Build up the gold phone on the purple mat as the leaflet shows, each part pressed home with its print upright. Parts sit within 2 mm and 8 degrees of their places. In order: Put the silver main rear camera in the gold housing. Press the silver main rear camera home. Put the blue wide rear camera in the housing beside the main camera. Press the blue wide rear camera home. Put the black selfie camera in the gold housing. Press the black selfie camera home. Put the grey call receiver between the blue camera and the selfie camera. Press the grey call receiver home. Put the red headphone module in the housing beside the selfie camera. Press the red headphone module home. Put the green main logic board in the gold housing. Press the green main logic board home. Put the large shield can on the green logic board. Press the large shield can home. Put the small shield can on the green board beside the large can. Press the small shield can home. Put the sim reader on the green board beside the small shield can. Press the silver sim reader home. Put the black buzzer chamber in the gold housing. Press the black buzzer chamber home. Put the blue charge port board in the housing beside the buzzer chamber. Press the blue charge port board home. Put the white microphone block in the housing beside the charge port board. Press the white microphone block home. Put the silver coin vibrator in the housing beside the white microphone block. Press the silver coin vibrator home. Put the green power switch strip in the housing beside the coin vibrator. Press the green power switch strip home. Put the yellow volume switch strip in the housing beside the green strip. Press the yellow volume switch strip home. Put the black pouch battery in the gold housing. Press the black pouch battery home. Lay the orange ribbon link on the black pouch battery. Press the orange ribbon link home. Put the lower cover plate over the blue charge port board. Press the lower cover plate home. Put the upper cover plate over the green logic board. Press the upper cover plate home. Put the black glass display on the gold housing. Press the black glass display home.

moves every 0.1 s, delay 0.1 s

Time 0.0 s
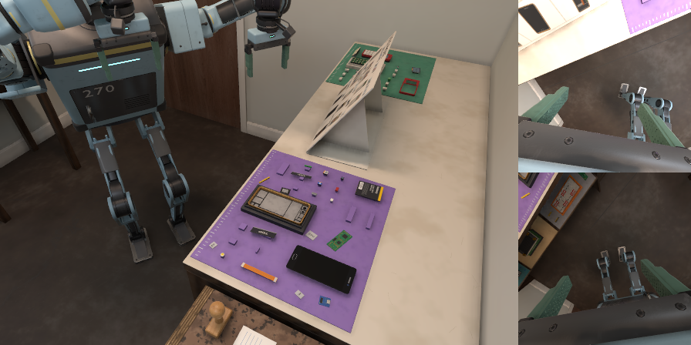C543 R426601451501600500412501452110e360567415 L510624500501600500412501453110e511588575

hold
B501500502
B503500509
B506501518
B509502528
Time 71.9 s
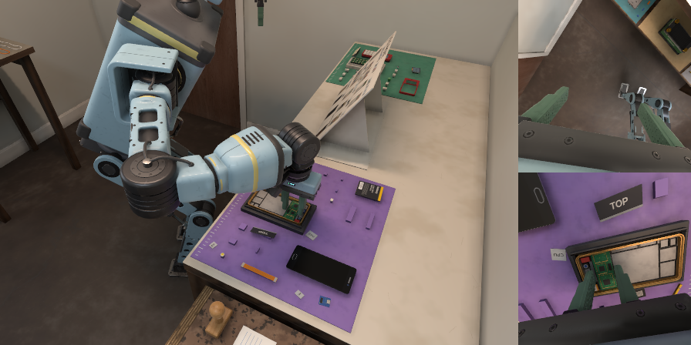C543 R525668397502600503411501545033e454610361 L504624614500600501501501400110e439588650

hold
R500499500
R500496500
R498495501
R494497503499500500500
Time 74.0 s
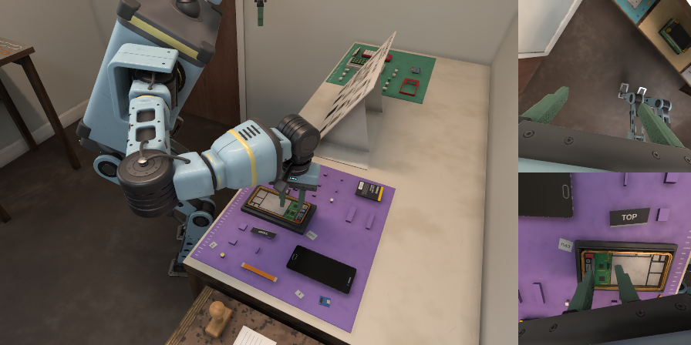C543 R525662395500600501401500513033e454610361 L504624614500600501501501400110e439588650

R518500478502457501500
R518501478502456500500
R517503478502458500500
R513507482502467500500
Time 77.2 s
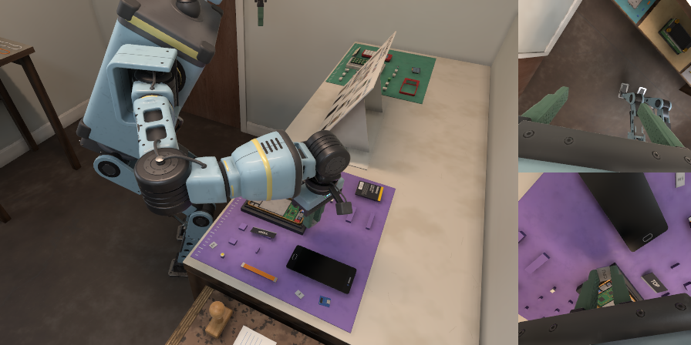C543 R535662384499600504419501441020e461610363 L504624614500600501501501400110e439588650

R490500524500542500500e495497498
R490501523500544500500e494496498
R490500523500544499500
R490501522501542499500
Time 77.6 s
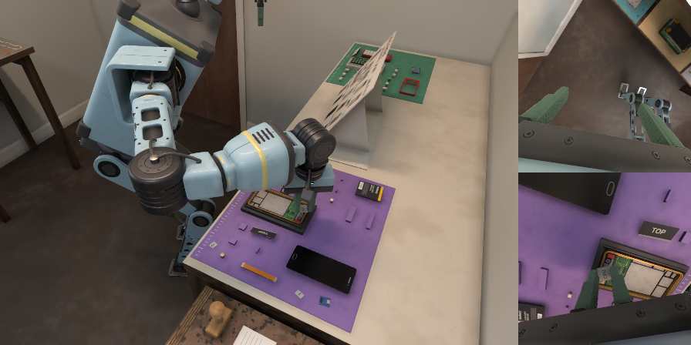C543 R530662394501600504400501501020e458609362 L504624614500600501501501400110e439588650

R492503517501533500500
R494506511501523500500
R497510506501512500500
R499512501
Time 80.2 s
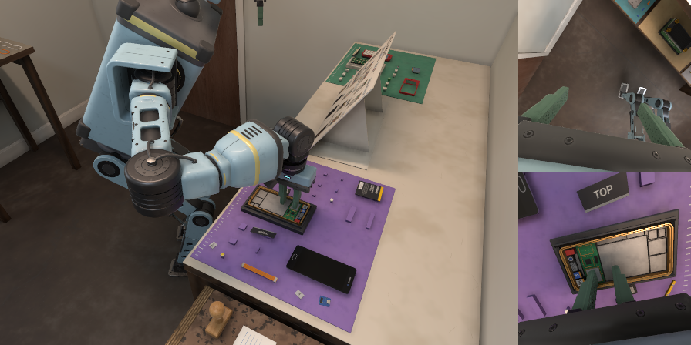C543 R523668403503600500411503545024e456610362 L504624614500600501501501400110e439588650

hold
R500500500
R499488499501499502500
R493480496501494502500
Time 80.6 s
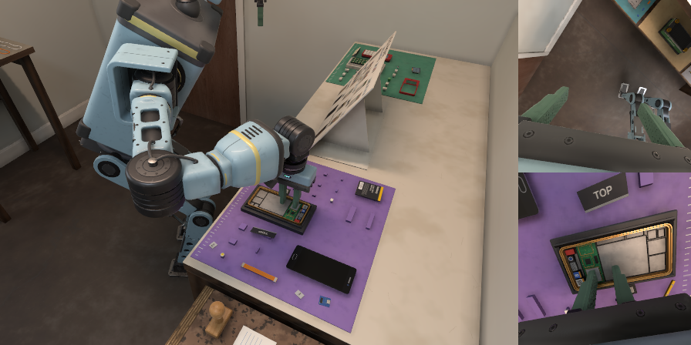C543 R523668403502600500410502545025e457610362 L504624614500600501501501400110e439588650

R484481491501488501500
R473488484501480501500
R464494477501472501500
R457497472501467501500e446496496
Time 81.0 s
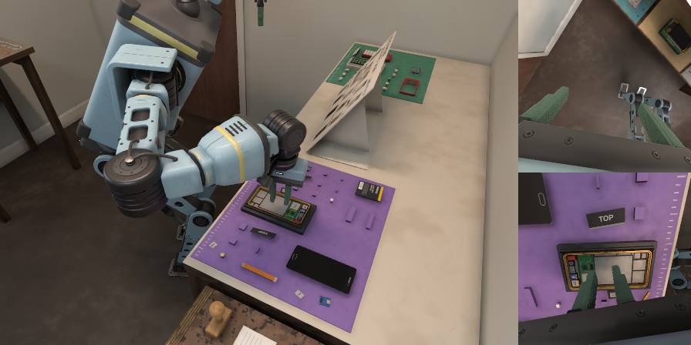C543 R515661398501600501403500522025e449609360 L504624614500600501501501400110e439588650

R452499470501464501500e440499501
R450503469502462501500e439499507
R451507469502461501500e439499511
R455511471502464500500e447498515
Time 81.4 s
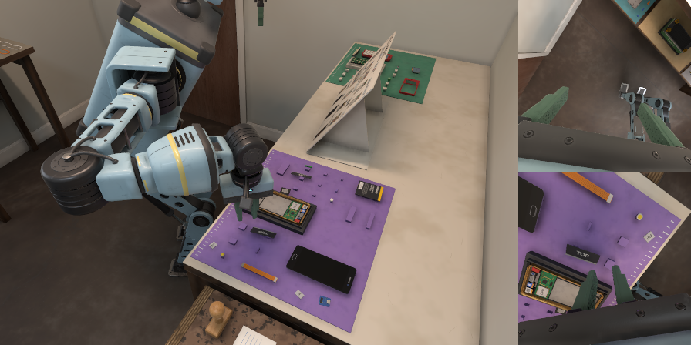C543 R494662384499600503405500468025e423607361 L504624614500600501501501400110e439588650

R460514474502469500500e454498516
R469514481501476500500e469499513
R480512487500484500500e479499509
R490508493500492501500
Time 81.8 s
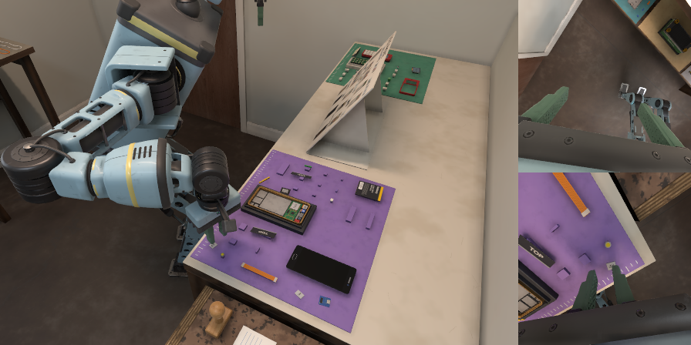C543 R478667374499600504427502432025e402607367 L504623614500600501501501400110e439588650

R497503498
hold
R500500500500500500500
hold
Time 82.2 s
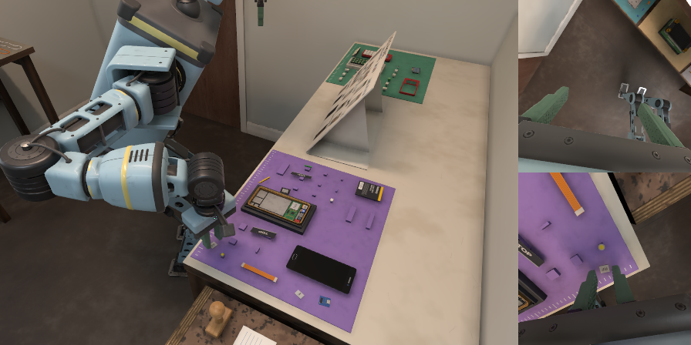C543 R477669373498600504430501429025e400607368 L504624614500600501501501400110e439588650

hold
R500507500
R500514501
R500512501
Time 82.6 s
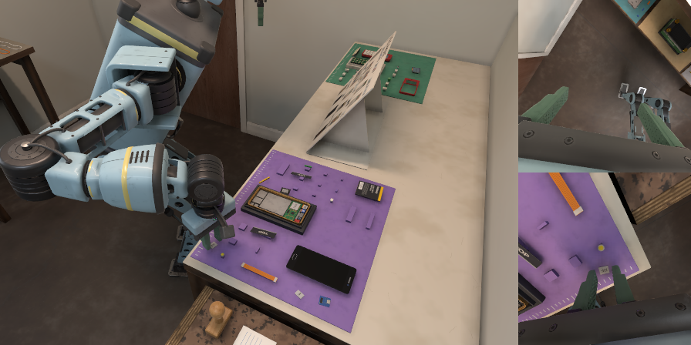C543 R476671373498600504430501429025e400607368 L504624614500600501501501400110e439588650

R500507500
hold
hold
hold
R500502500500500500489
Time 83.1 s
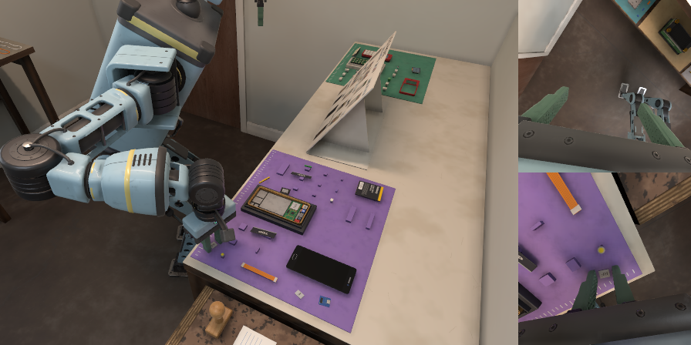C543 R476673373498600504430501429025e401606368 L504624614500600501501501400110e439588650

hold
hold
hold
R500499500
R500494500
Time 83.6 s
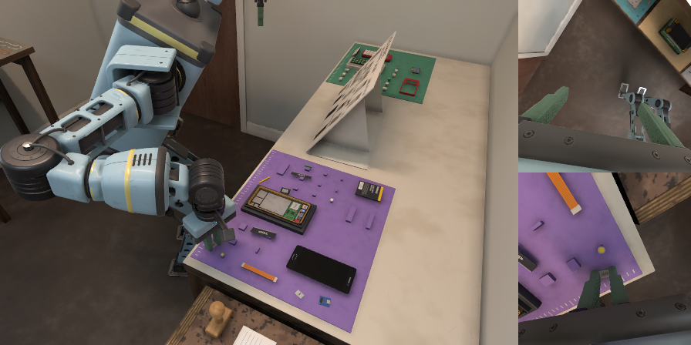C543 R476673373498600504430501429016e401606368 L504624614500600501501501400110e439588650

R500485500
R500477500e498502501
R502476501500504500500e500503500
R506480503499510500500e504500498
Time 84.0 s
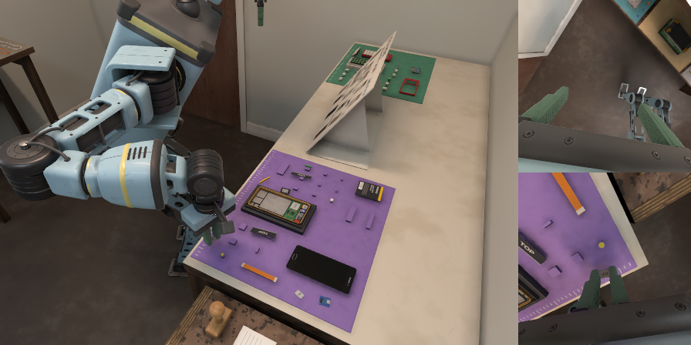C543 R477665373498600504429501429016e400606369 L504624614500600501501501400110e439588650

R512486506499519500500e511499495
R518491509499528500500e518499492
R522495511498535500500e524500490
R525498512498541500500e529501490
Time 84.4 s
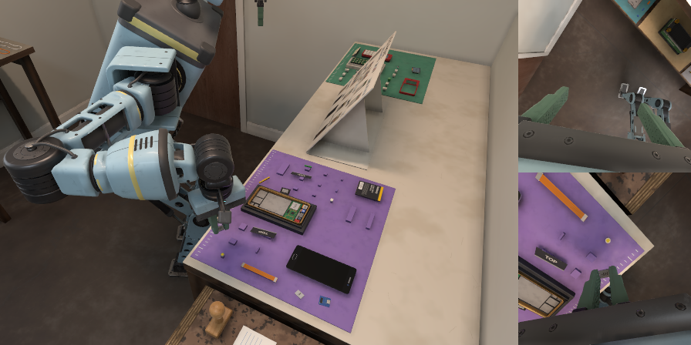C543 R482660376499600503410500457016e405606366 L504624614500600501501501400110e439588650

R527500513498544500500e531500490
R527500514498545500500e533500491
R528500513499545499500e531501492
R528501512499545499500e530503493
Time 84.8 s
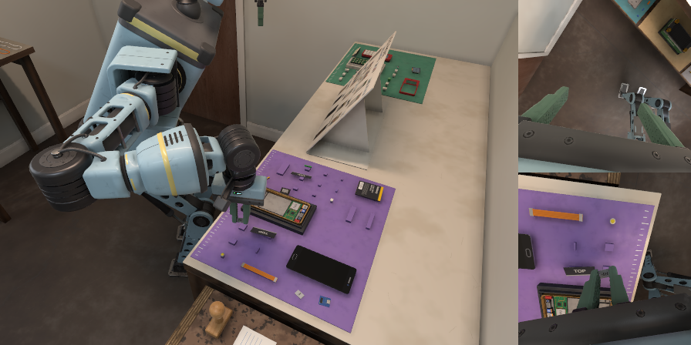C543 R494660382499600501402499522016e418606362 L504624614500600501501501400110e439588650

R528500512499545499500
R527500511499545499500
R527500511499545498500
R526500511500544498500
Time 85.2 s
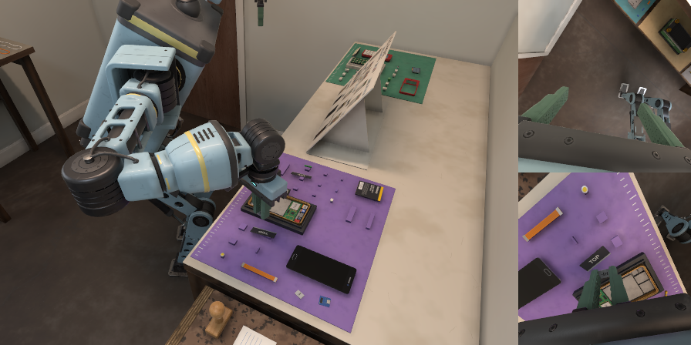C543 R507659387501600500438501579016e432607360 L504624614500600501501501400110e439588650

R526500511500544498500
R526500511500545497500
R525500510500543497500
R522501509501539498500
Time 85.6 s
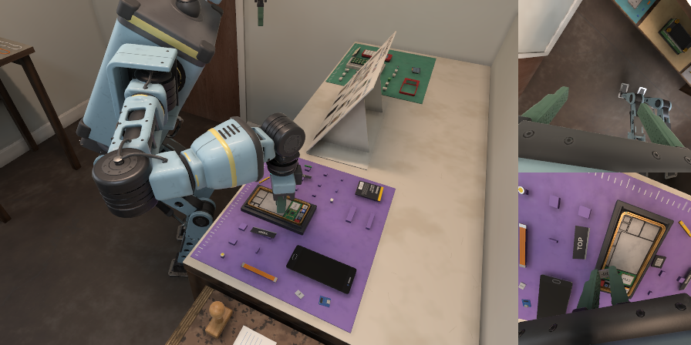C543 R518659392504600499501501600016e444608360 L504624614500600501501501400110e439588650

R518503508501532498500
R512508506500523498500
R507513503500514499500
R502518501
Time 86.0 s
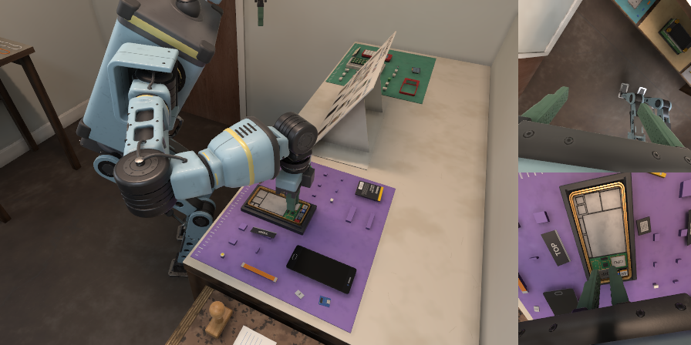C543 R525662395505600499543499590016e453609361 L504624614500600501501501400110e439588650

R500516500
R500511500
R500505500
R500502500
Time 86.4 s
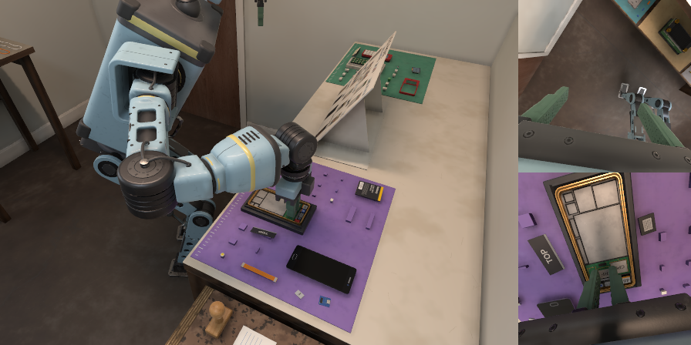C543 R525668395505600499545499589016e453610361 L504624614500600501501501400110e439588650

hold
hold
R500500500500500500505
hold
hold
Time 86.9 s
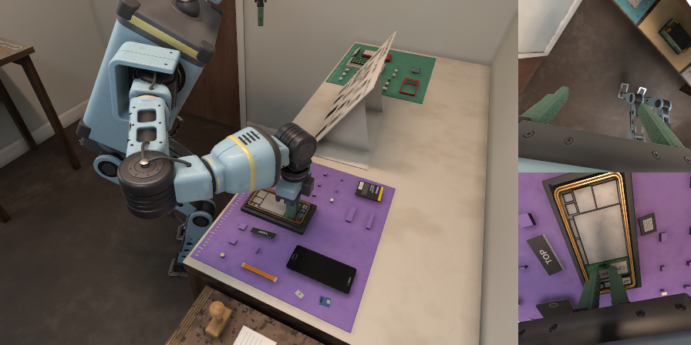C543 R525668396505600499545499589019e453610361 L504624614500600501501501400110e439588650

hold
R500499500
R500496500
R501494501
R503496506501500502500
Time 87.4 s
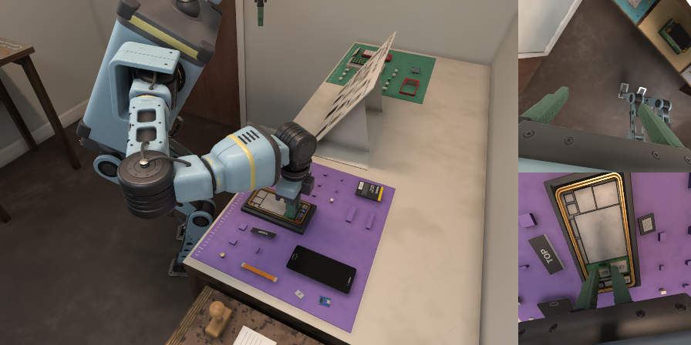C543 R525667396505600499545499589021e453610361 L504624614500600501501501400110e439588650

R506500511502500504500
R505505509
R502508503500500501500
R500511500
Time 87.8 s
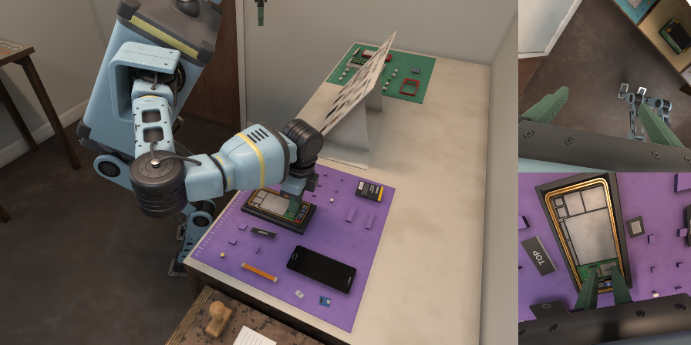C543 R527668399502600500545499590021e458611362 L505624614500600501501501400110e439588650

R499512499
R499513499
hold
hold
R499500499
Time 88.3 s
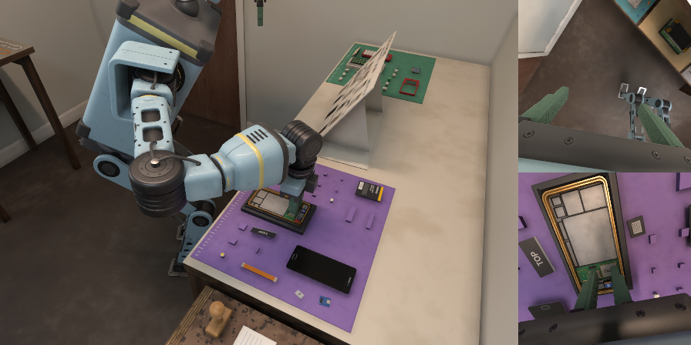C543 R527668399502600500545499589021e458611362 L504624614500600501501501400110e439588650

R499488498500499501500
R500481491500495501500
R499481482500488501500
R499487469500480501500
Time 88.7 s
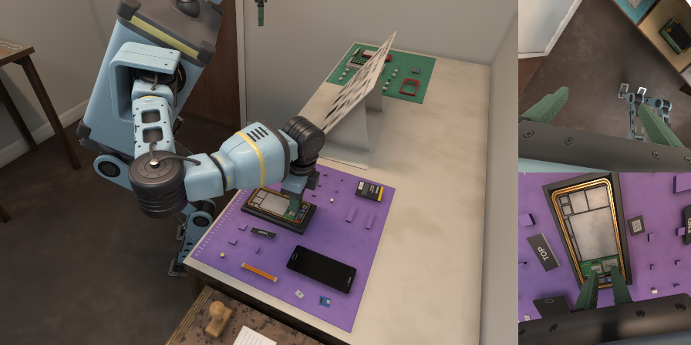C543 R527664397501600500542499591021e457611362 L505624614500600501501501400110e439588650

R499494457499473501500
R498498449499468501500
R498499445499466501500
R498502443499465502500
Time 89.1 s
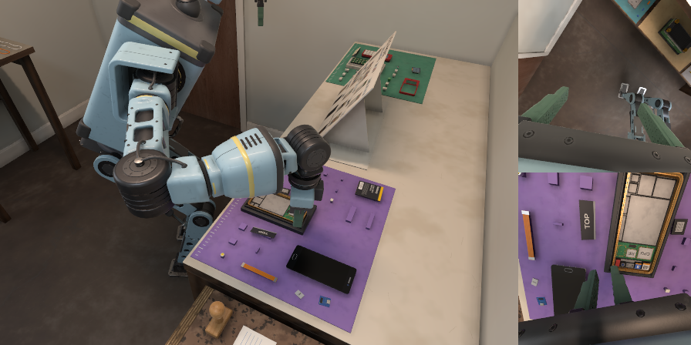C543 R527660380500600499504501600021e452609361 L504624614500600501501501400110e439588650

R498506443499464502500
R498510446500466502500
R498514450500469501500
R498515460500475501500
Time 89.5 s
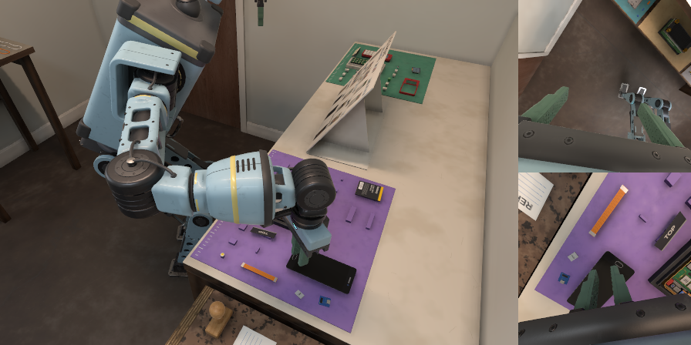C543 R526663355498600498454501589021e449609360 L504624614500600501501501400110e439588650

R499513472499482501500
R501508486499490500500
R501503496
hold
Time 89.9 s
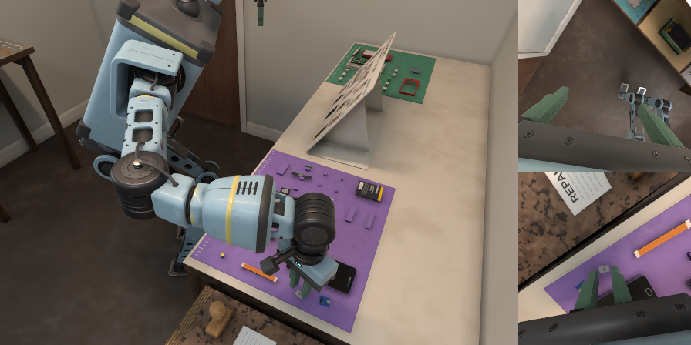C543 R525668342498600497431501573021e451610360 L504624614500600501501501400110e439588650

R500500500
R500501500500500500508
R500506500
R500512500
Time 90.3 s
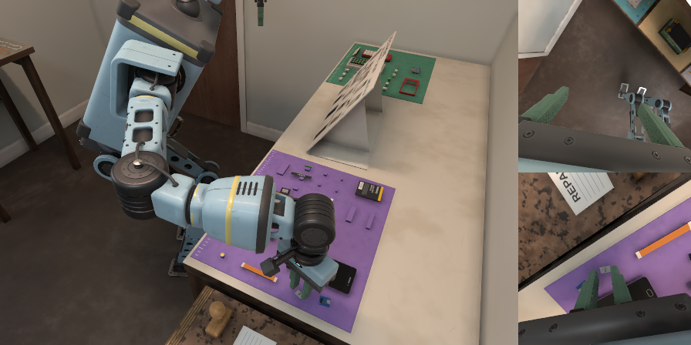C543 R525668342498600497431501572021e451610360 L504624614500600501501501400110e439588650

R499512500
R499508500
R500503500
hold
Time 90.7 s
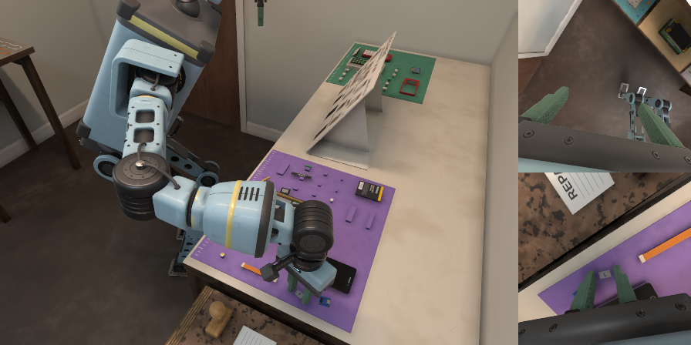C543 R525673342498600497431501572029e451611360 L504624614500600501501501400110e439588650

hold
R500502500
hold
hold
R500503500500500500487
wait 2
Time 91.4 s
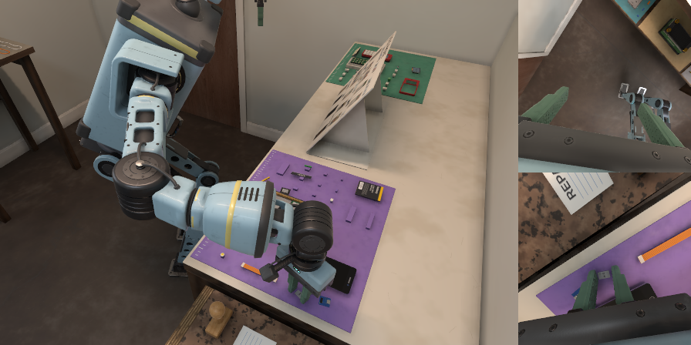C543 R525673342498600497431501572016e451611360 L504624614500600501501501400110e439588650

hold
R501499499
R501494499
R501485500
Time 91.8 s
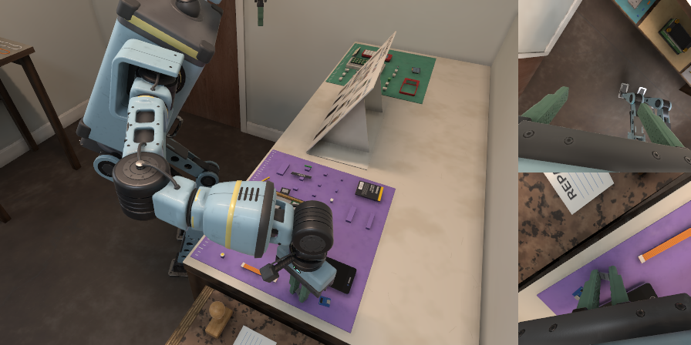C543 R525672342498600497431501572015e451611361 L504624614500600501501501400110e439588650

R500477500
R500476502500504500500
R499480507500510500500
R499486513500518499500
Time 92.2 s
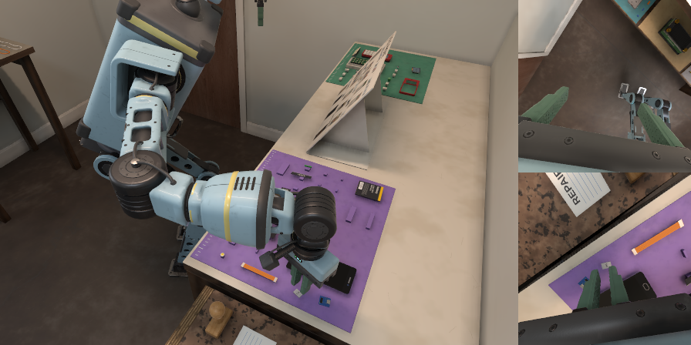C543 R525663342498600497434501575015e451610360 L504624614500600501501501400110e439588650

R499490519499528499500
R499494524499536499500
R499498527500540498500
R499500529500543498500
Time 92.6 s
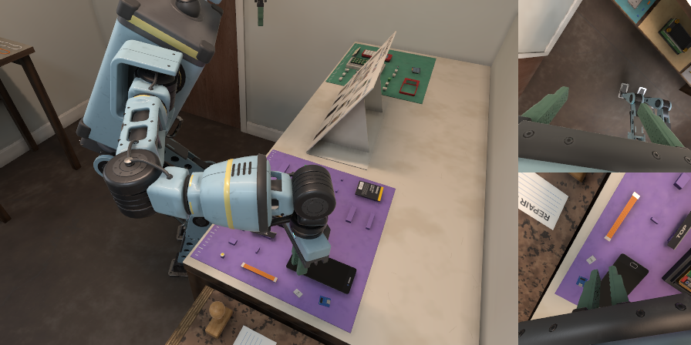C543 R525659351499600497474502597015e449609360 L504624614500600501501501400110e439588650

R499500529501544499500
R500500529501545499500
R500500528501545499500
R500501527501544499500
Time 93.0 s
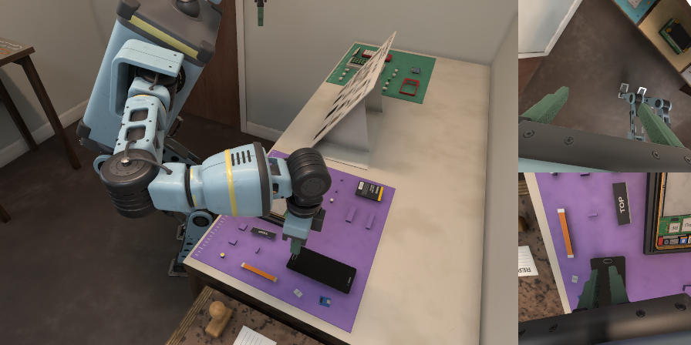C543 R524659364499600500540501592015e447608360 L504624614500600501501501400110e439588650

R500501527501544499500
R500500527501544499500
R500500526501545500500
R500500526502545500500
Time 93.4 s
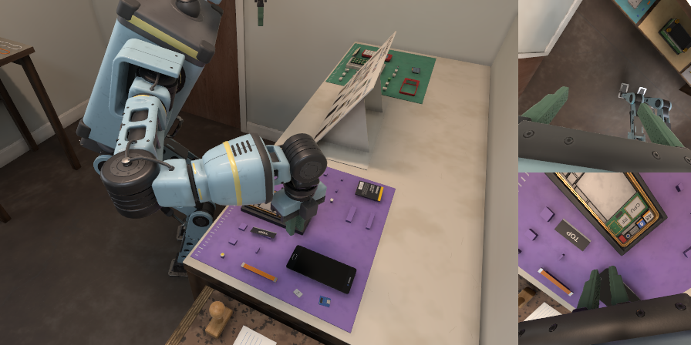C543 R524659376501600502588499547015e448609360 L504624614500600501501501400110e439588650

R499500526502544500500
R498500524501542500500
R498500522501539500500
R499503518502532500500
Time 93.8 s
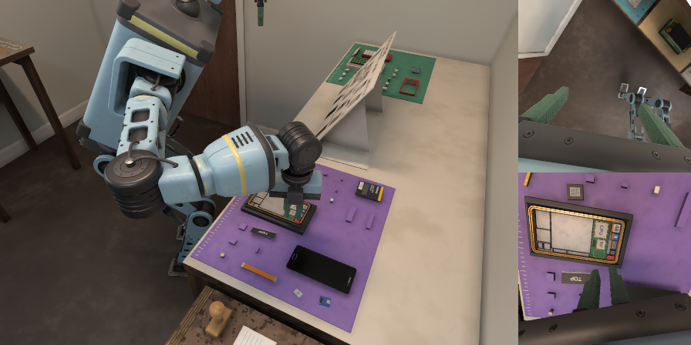C543 R524659387502600504599498484015e449609360 L504624614500600501501501400110e439588650

R499507513502523500500
R499513507501514500500
R499517503
R500516500500501500500
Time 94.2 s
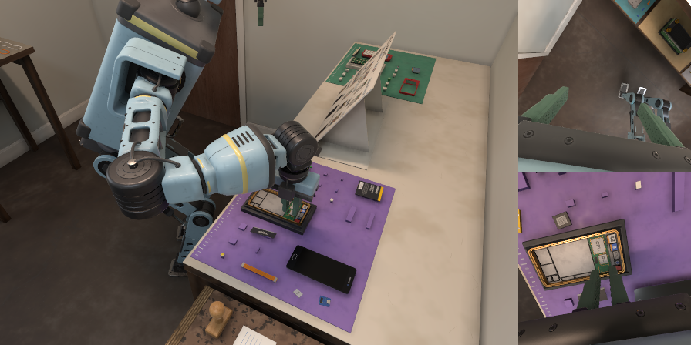C543 R523664392503600505589499455015e449610360 L504624614500600501501501400110e439588650

R500511499
R500505500
R500502500
hold
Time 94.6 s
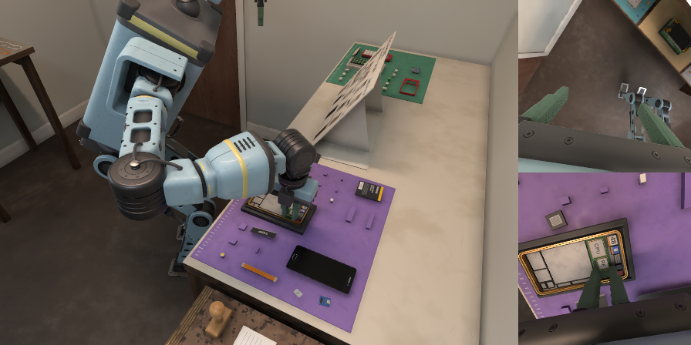C543 R523668392503600505589499455015e449610360 L504624614500600501501501400110e439588650

hold
R500493500500500500513
R500486498
R500484489500502500500
R501485477500505500500
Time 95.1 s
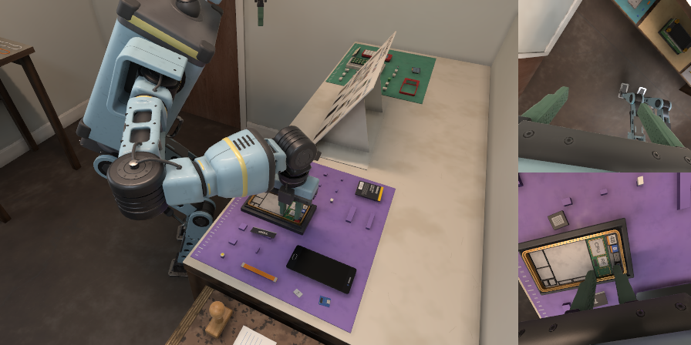C543 R523665392503600505589499455028e449610360 L504624614500600501501501400110e439588650

R502490461500508500500
R503497449500510500500
R502502444500511500500
R502506443500511500500
